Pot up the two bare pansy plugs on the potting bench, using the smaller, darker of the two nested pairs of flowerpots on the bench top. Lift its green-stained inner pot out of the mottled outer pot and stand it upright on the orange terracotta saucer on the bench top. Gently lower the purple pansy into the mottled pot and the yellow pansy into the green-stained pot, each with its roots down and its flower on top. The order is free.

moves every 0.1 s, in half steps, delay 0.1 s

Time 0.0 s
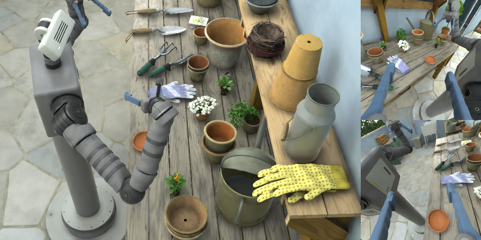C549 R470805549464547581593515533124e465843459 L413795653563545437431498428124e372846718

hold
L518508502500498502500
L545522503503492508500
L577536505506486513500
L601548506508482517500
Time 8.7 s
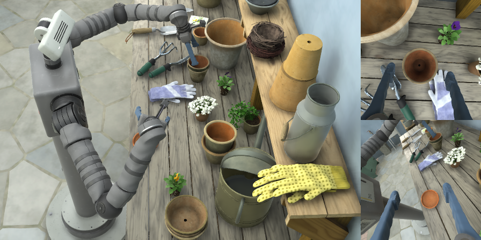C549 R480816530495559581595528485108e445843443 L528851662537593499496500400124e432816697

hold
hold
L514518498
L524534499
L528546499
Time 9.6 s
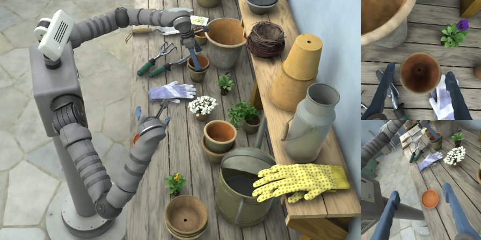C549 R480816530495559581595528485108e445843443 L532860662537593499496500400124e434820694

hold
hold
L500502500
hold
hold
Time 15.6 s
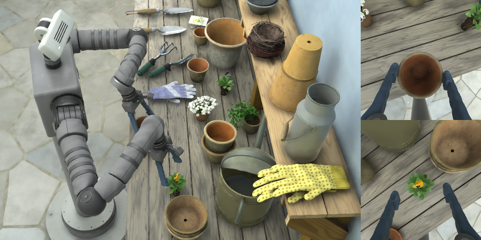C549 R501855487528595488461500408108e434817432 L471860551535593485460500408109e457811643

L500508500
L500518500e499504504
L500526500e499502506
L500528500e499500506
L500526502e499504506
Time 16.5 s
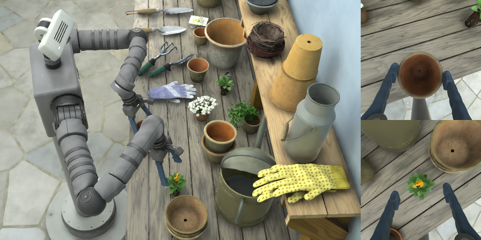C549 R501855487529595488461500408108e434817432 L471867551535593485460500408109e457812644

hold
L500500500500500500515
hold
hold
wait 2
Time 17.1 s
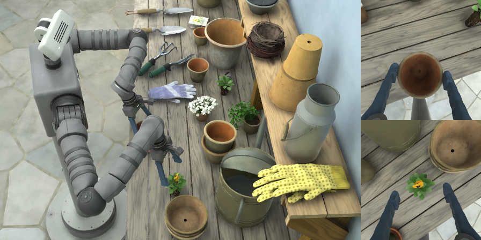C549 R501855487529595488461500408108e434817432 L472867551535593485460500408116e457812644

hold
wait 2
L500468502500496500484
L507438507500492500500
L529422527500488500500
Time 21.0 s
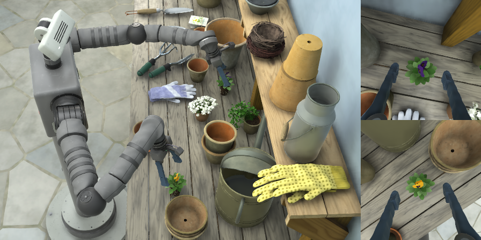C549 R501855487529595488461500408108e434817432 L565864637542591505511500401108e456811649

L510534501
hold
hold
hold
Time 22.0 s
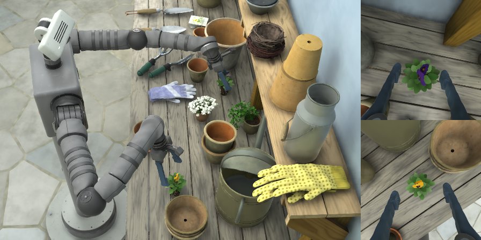C549 R501855487529595488461500408108e434817432 L567871637542591504511500401084e457814645

hold
hold
L500500500500500500495
hold
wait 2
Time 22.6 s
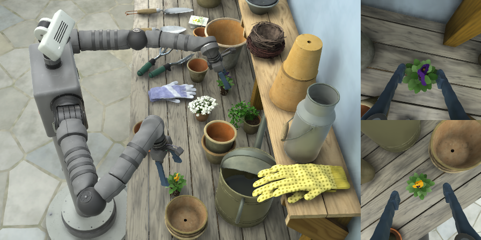C549 R501855487529595488461500408108e434817432 L567871637542590504511500401076e457814645

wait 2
L500470500
L500438500
L498402502
L491384507
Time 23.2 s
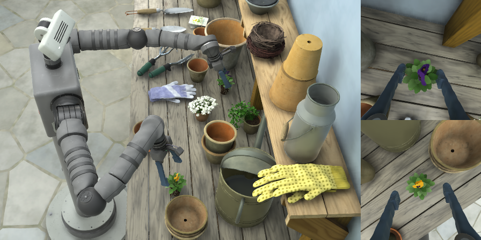C549 R501855487528595488461500408108e434817432 L567867637542590504511500401076e457812645

L476378519
L458384531e477450588
L435408548
L417432563
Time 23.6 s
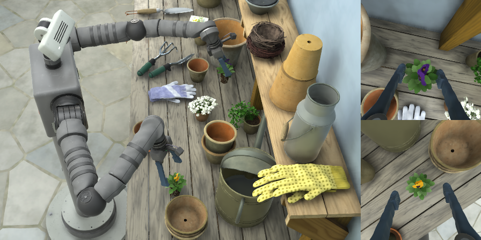C549 R501855487529595488461500408108e434817432 L564848640543590505511500401076e455802651

L402460573
L393480578
L391496578
L395506578
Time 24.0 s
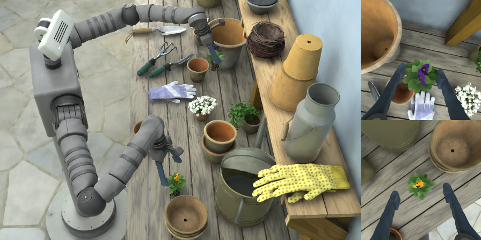C549 R501855487529595488461500408108e434817432 L550839650543590505511500401076e446800676

L413518563
L437528544
L465524525
hold
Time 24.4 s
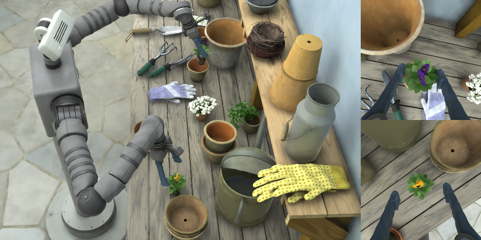C549 R501855488529595488461500408108e434817432 L535841661543590504511500401076e434802693

L495506505
hold
hold
hold
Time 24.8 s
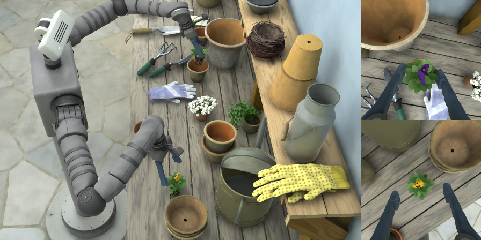C549 R501855487529595488461500408108e434817432 L533843663542591504511500401076e432803695

L500526500
L500556500
L500580502
L500586502
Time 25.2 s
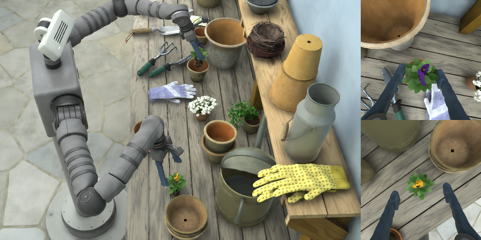C549 R501855487529595488461500408108e434817432 L533848663542591504511500401076e432805696

L500574500
L500560500
L500544500
L500532500
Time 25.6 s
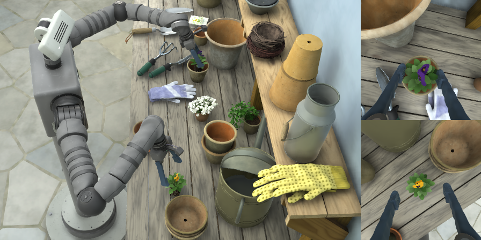C549 R501855487529595488461500408108e434817432 L533860663542590504511500401076e432812697

L498522500
hold
L500502500
hold
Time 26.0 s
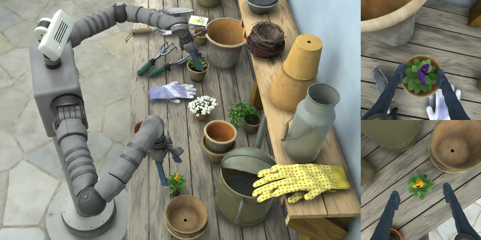C549 R501855487529595488461500408108e434817432 L533864663542590504511500401076e431815697

hold
L500500498500500500525
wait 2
L500500500
hold
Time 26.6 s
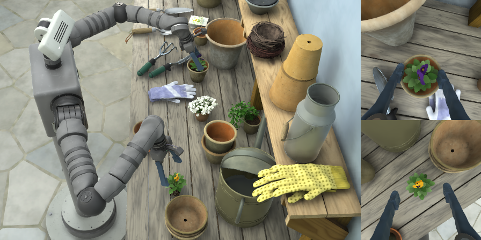C549 R501855487529595488461500408108e434817432 L533864663542590504511500401094e431815697

hold
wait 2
R506526501500502500500 L498468500
R510552503500504500500e500518502 L494436499
R512570502 L477404497
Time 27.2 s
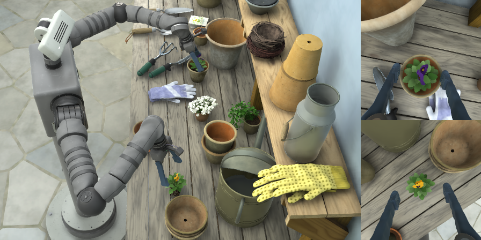C549 R502855487529595488461500408108e434817432 L533863663542591504511500401101e431814697

R514570500500504500500 L457394491
R514562498 L430396489
R512550497 L413406485
R508532497 L413424485
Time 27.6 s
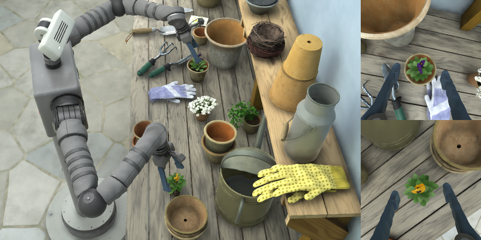C549 R504867488528595487459500409108e434820432 L527847662543590504511500401101e429805699

L424440485
R502506500 L450462490e478486515
L473482495
hold
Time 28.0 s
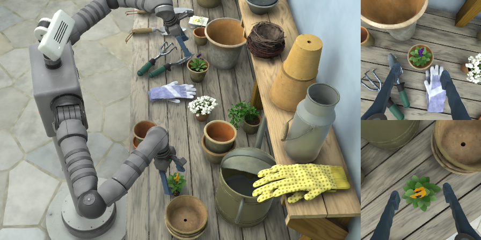C549 R505871487528595487458500409108e434822432 L515836660543590505511500401101e422799704

hold
hold
hold
R500500500500500500460
R500500500500500500460
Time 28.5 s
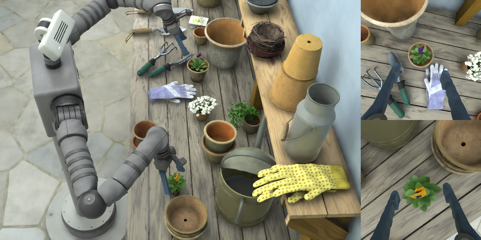C549 R505871487528595487458500409108e434822432 L514835660542590504511500401101e422800705

R500500500500500500460
hold
R500500500500500500467
hold
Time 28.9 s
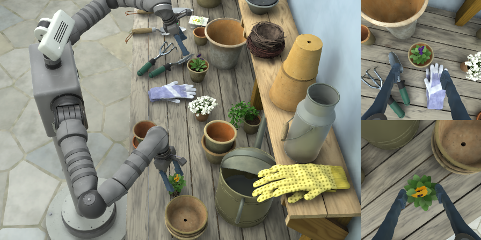C549 R505871487528595487458500409068e434822432 L514835660542590504511500401101e422800704

hold
hold
hold
hold
R500500500500500500496
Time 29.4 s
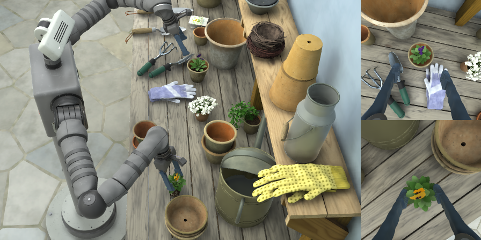C549 R505871487528595487458500409061e434822432 L514835660542590504511500401101e422800704

hold
hold
R500466500500502500500
R500432500
R497394506500504500500
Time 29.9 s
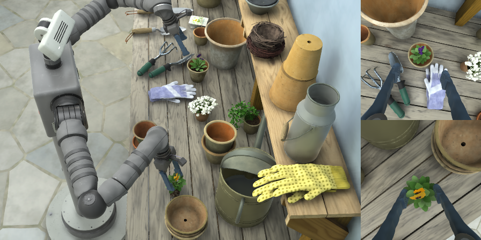C549 R505870487528595487458500409061e434821432 L514835659542590504511500401101e422800704

R490376517500504500500
R480372537500506500500
R467382560500508500500
R454408588502510500500
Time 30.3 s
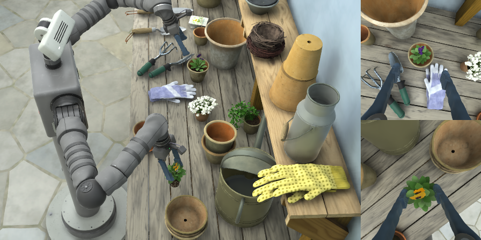C549 R504852489528595486456500410061e435801433 L514835659542591504511500401101e422800704

R445436608502510500500e533374556
R438464620502512502500e545390567
R435484627502512502500e556402578
R431494629502512502500e561410589
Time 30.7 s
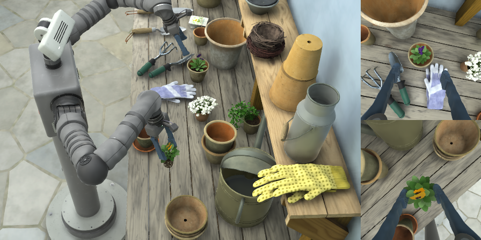C549 R496839505528595484451500413061e439778441 L514835659542591504511500401101e422800704

R429500630502512502500
R429502630502510502500
R431502629502510502500
R431504629502512502500e562440627
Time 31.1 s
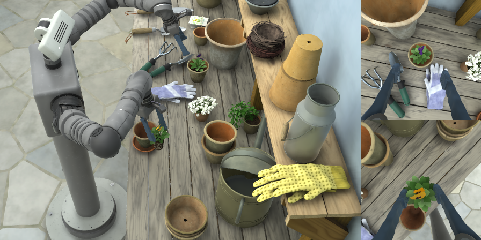C549 R485838526526595482444499417061e450762457 L514835659542591505511500401101e422800704

R435506625504512501500e560452630
R446518603504512501500e552472612
R459528576e543486587
R475526543502506502500
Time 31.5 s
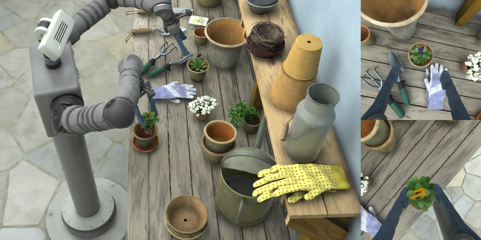C549 R474839546525595480439500421061e459753479 L514835660542591504511500401101e422800704

hold
hold
hold
hold
